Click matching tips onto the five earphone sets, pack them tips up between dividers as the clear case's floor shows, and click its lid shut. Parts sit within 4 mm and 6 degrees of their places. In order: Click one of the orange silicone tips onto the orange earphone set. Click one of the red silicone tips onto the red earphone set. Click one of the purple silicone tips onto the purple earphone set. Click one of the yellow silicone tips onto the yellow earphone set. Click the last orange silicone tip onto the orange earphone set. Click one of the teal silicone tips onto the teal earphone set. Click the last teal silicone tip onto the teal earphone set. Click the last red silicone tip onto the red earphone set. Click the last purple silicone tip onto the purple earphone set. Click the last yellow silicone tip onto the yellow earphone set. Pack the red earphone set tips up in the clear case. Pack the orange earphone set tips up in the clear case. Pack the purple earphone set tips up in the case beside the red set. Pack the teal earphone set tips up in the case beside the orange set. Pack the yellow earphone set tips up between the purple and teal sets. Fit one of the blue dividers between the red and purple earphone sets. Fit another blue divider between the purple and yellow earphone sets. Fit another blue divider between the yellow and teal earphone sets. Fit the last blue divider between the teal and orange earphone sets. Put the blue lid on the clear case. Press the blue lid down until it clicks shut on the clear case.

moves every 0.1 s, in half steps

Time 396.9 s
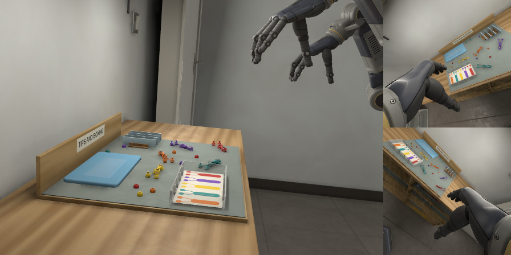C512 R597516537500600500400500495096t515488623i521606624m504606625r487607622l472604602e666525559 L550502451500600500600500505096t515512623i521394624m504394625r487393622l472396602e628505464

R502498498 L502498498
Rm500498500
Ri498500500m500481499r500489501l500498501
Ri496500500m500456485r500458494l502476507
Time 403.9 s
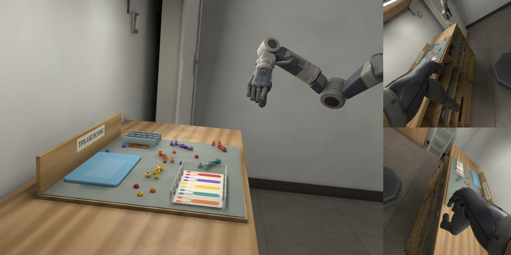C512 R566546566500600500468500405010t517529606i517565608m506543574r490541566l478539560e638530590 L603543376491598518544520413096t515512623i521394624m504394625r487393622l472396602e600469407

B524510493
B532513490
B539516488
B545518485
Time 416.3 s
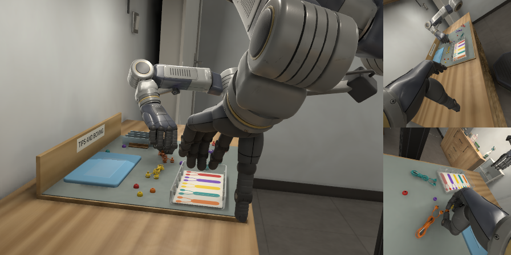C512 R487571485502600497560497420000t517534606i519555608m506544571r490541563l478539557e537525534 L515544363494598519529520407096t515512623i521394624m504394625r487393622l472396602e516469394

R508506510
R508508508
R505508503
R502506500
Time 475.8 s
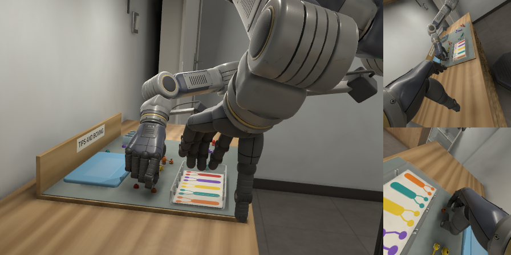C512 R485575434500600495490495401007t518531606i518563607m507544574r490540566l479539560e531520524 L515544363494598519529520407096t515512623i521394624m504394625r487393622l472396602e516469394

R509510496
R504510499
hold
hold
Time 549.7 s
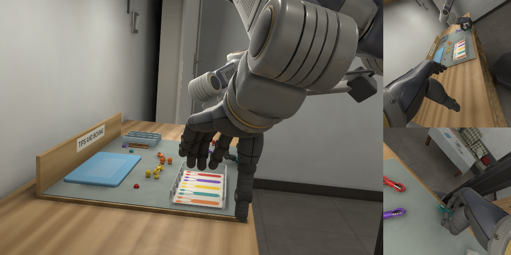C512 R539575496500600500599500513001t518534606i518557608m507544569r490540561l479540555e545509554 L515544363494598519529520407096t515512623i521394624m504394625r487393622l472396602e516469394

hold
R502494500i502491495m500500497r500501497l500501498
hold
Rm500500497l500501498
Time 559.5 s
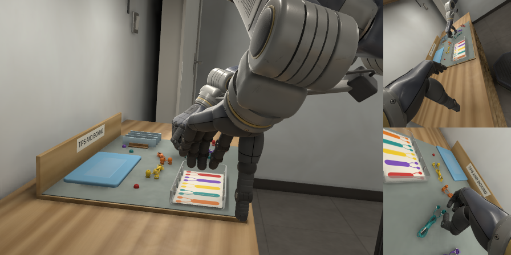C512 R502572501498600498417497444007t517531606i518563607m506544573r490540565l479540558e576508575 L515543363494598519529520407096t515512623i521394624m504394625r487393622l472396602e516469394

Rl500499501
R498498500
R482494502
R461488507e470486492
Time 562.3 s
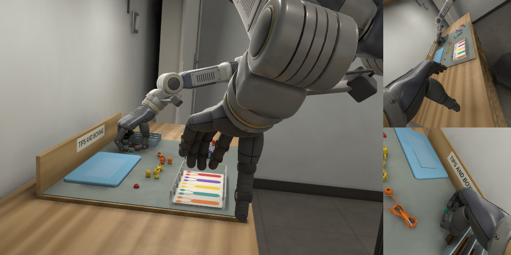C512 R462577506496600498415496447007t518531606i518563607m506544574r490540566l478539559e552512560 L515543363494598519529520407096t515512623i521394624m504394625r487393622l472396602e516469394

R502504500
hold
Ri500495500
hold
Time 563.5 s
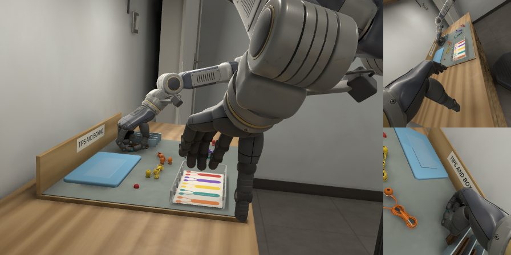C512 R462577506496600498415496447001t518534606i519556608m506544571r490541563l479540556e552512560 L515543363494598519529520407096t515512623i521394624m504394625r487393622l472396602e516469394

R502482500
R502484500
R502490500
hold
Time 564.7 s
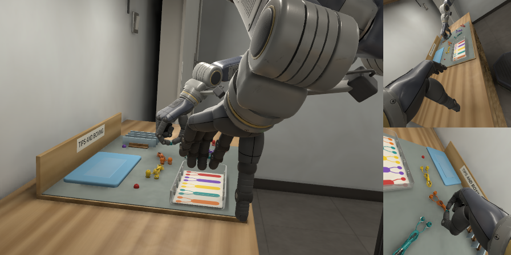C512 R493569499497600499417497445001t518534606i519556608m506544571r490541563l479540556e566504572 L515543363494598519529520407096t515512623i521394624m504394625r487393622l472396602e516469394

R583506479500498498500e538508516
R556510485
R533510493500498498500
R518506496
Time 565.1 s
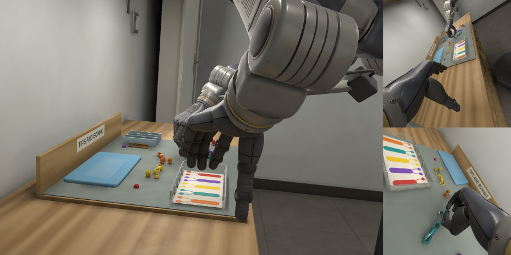C512 R504571497498600498417497444001t518534606i519556608m506544571r490541563l479540556e573506574 L515543363494598519529520407096t515512623i521394624m504394625r487393622l472396602e516469394

hold
hold
hold
hold
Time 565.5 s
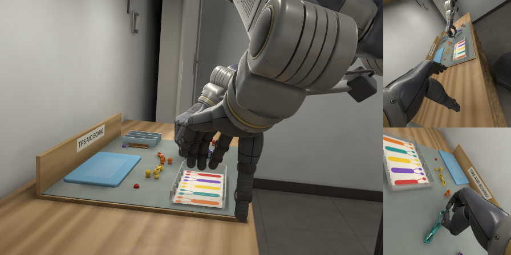C512 R504571496498600498417497444001t518534606i518556608m506544571r490541563l479540556e573506574 L515543363494598519529520407096t515512623i521394624m504394625r487393622l472396602e516469394

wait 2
R504500499
R505504497
R507508494
R506508492
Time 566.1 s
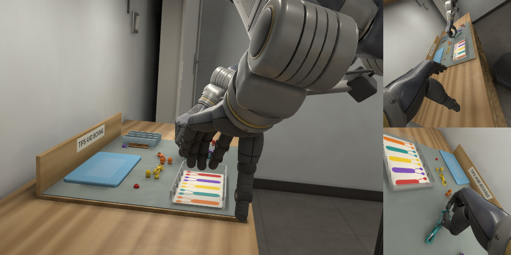C512 R505572496498600498417497444001t518534606i518556608m506544571r490541563l479540556e573507574 L515543363494598519529520407096t515512623i521394624m504394625r487393622l472396602e516469394

R503506495
R500506500
R498504500
R500504500
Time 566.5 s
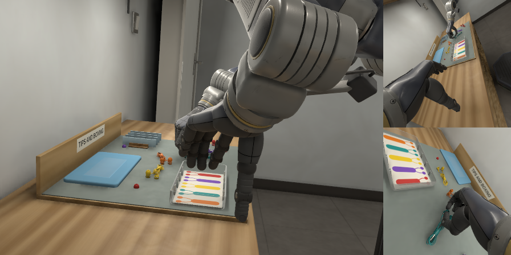C512 R505573495498600498417497444001t518534606i518556608m506544571r490541563l479540556e573508574 L515543363494598519529520407096t515512623i521394624m504394625r487393622l472396602e516469394

R500502500
R500502500
R500502500
R502502502
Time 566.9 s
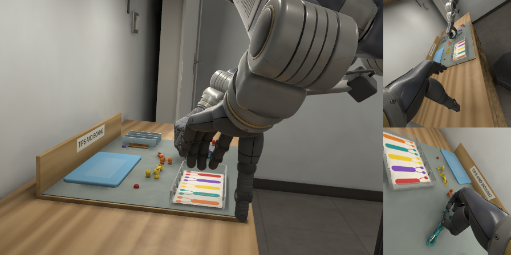C512 R504574495498600498417497444001t518534606i518556608m506544571r490541563l479540556e573509573 L515543363494598519529520407096t515512623i521394624m504394625r487393622l472396602e516469394

hold
R502500500
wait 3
Rt500501500i500499500
Rt500499500i500501500
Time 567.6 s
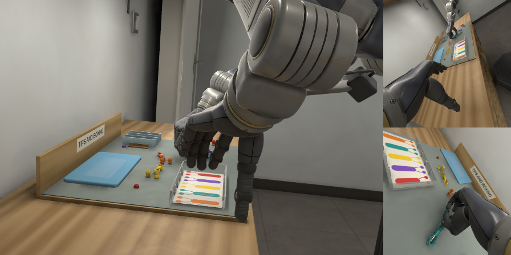C512 R504574495498600498417497444001t518534606i518556608m506544571r490541563l479540556e573509573 L515543363494598519529520407096t515512623i521394624m504394625r487393622l472396602e516469394

Rt500497501i500502500
Rt500496500i499504500
Rt500497500i499506500m500500502r500500501l500500501
Rt500499500r500500502l500500502
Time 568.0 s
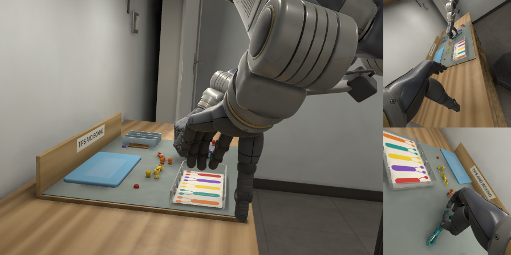C512 R504574495498600498417497444007t518530606i518561608m506544572r490541563l479540557e573509573 L515543363494598519529520407096t515512623i521394624m504394625r487393622l472396602e516469394

Rm500500502l500499502
Rm500500502r500500502
Rl500500501
R502498500l500500501
R501490504
R499482506
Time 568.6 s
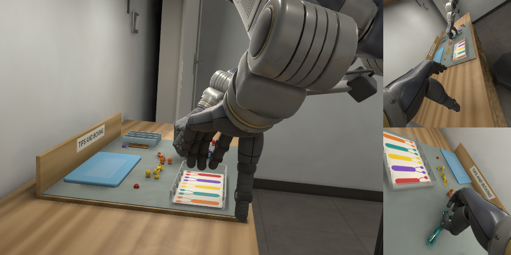C512 R504574496498600498417497444008t518531607i518563608m506544574r490541566l478539559e573508574 L515543363494598519529520407096t515512623i521394624m504394625r487393622l472396602e516469394

R496486511
R495494513
R496498511500500502500
hold
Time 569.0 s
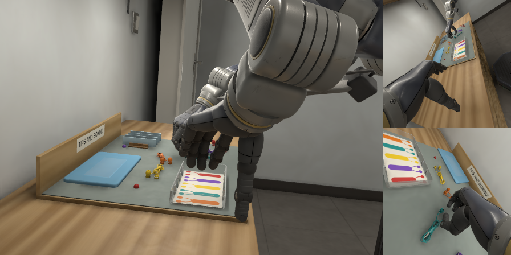C512 R503572498497600498417497444008t518531607i518563608m506544574r490541566l478539559e574506574 L515543363494598519529520407096t515512623i521394624m504394625r487393622l472396602e516469394

hold
hold
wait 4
R505500493t500505500i501494500
R507502486e491500498
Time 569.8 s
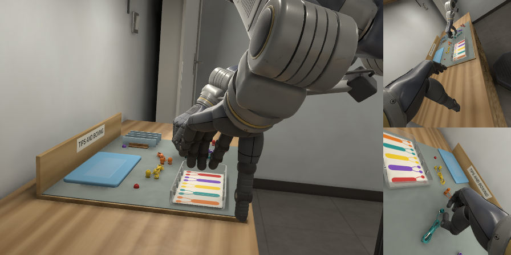C512 R504572497497600498417497444004t518533607i518560608m506544574r490541566l478539559e574507574 L515543363494598519529520407096t515512623i521394624m504394625r487393622l472396602e516469394

R508502490i501494500
Ri501494500
Rt500501500i501494500
Rt500502499i500495499
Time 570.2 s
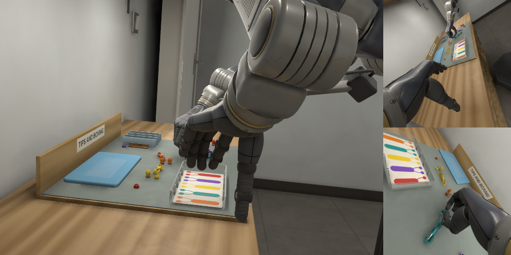C512 R504572496497600498417497444000t518536607i519553609m506544574r490541566l478539559e573507574 L515543363494598519529520407096t515512623i521394624m504394625r487393622l472396602e516469394

Rt500503500i500497499
Rt500503500
Rt500504500
Rt500505500
Rt500501499i500498499
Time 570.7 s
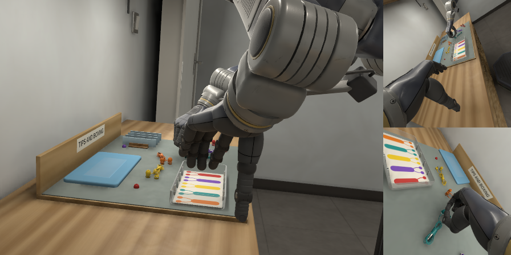C512 R504572496497600498417497444000t517540607i519552608m507544574r490541566l478539559e573507574 L515543363494598519529520407096t515512623i521394624m504394625r487393622l472396602e516469394

R502506500t501502498i501496498m500500497r500500498l501500498
R502512500i501496498r500500497
R502514500t500502499m500500497l501500497
R502512500t500505498i500495498m500500497r499500497
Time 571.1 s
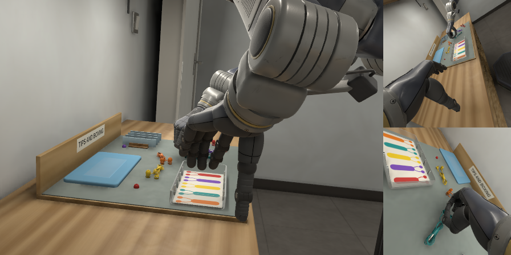C512 R504574496497600498417496444000t518540606i520550607m507544571r491541563l479539557e573508574 L515543363494598519529520407096t515512623i521394624m504394625r487393622l472396602e516469394

Rt501512494i502489494l500501498
Rt503518489i504484489m500500497r500500497l500500498
Rm500500497l500500498
Rm500500497r500501497l500501498
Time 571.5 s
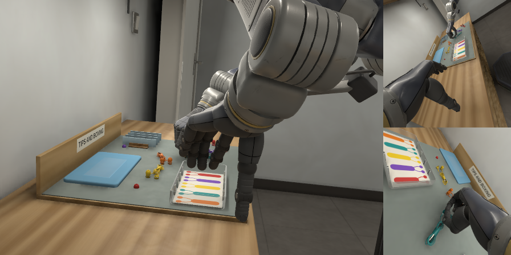C512 R504574496497600498417496444000t517540606i520550607m507544567r490541560l479540554e573508574 L515543363494598519529520407096t515512623i521394624m504394625r487393622l472396602e516469394

Rr500500498l500500498
R502500502t502512493i502491493m500500501r499500500l501500500
R502492502t501501499i500503499r500498503l500500503
R502490500t500492501i498512501m499500507r500500506l500499504
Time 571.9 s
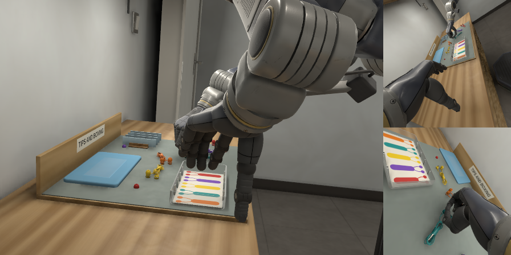C512 R504573496497600498417497444000t517540605i520552606m507544567r490540561l478540555e573508574 L515544363494598519529520407096t515512623i521394624m504394625r487393622l472396602e516469394

R502490500t500491501i498513501
Rm500500505l500500502
Rm500500502r500500502l500500502
R502498500r500500502
Rm500500501
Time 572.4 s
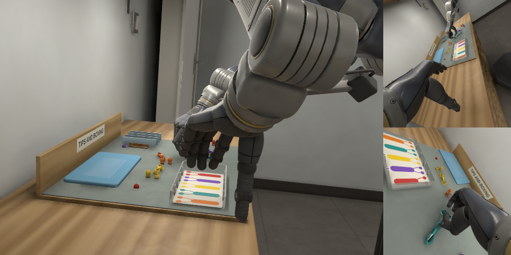C512 R504572496497600498417497444007t517531606i518563608m506544574r490540566l478539559e573507574 L515543363494598519530520407096t515512623i521394624m504394625r487393622l472396602e516469394

R502496500l501500501
R502488500
R502480500
R502480502
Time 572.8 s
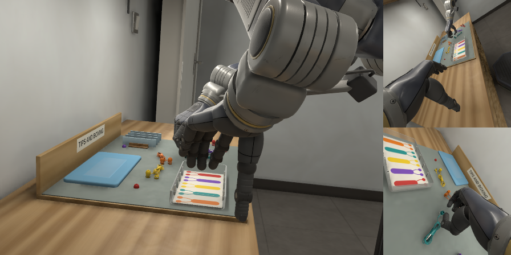C512 R504570496497600498417497444007t517531606i518563608m506544574r490540566l479539559e573506574 L515543363494598519529520407096t515512623i521394624m504394625r487393622l472396602e516469394

R502484502
hold
hold
hold
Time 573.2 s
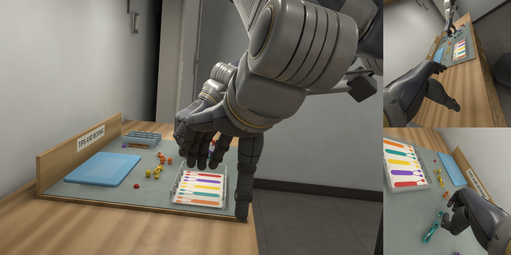C512 R504568496497600498417497444007t517531606i518563608m506544574r490541566l479539559e573505574 L515543363494598519529520407096t515512623i521394624m504394625r487393622l472396602e516469394

R502498500 B500504500
B499516500
B498531500
B497540500
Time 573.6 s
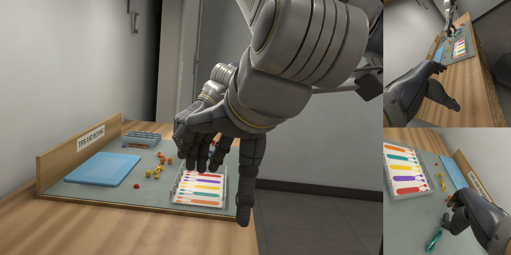C512 R504568489497600498417496444007t517531606i518563608m506544574r490541566l479539559e573504568 L514543355494598519529520406096t515512623i521394624m504394625r487393622l472396602e515469387

B497538501
R501498496 B498526501
hold
hold
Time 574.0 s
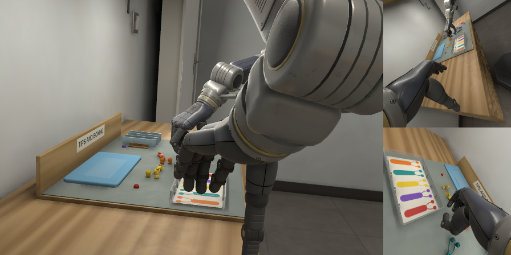C512 R503568476497600499418497444007t517531606i518564608m506544574r490541566l479539559e572504556 L514544343494598520530521407096t515512623i521394624m504394625r487393622l472396602e515469375

hold
hold
hold
hold
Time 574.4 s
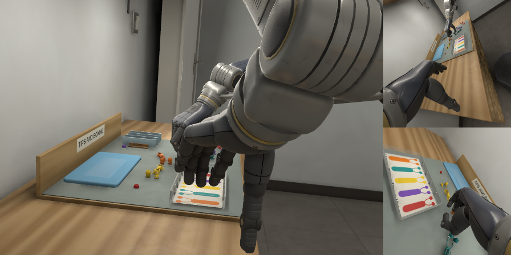C512 R503568478497600498417497444007t517531606i518564608m506544574r490541566l479539559e572504557 L514543345494598519530520407096t515512623i521394624m504394625r487393622l472396602e515469376

hold
hold
hold
hold
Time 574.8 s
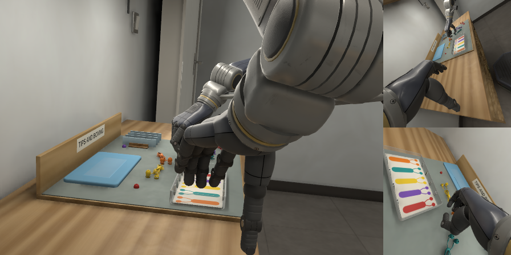C512 R503568478497600498417497444007t517531606i518563608m506544574r490541566l479539559e572504557 L514543345494598519530520407096t515512623i521394624m504394625r487393622l472396602e515469376

R498498492500510500500
R495496485500524500500
R488498476500540498500
R481502469502554498500
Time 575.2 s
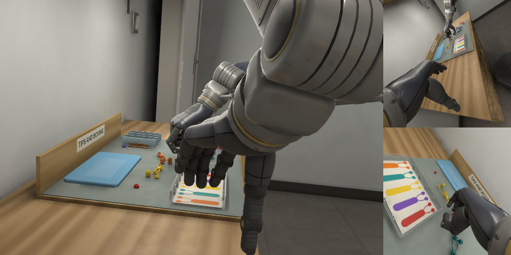C512 R501568474498600499407498464007t517531606i518564608m506544574r490541566l479539559e568510554 L514543345494598519530520407096t515512623i521394624m504394625r487393622l472396602e515469376

R478502464502562500500e428554444
R477502462500566500500e422544433
R479502462500566500500e419538422
R479502462502564500500e419532414
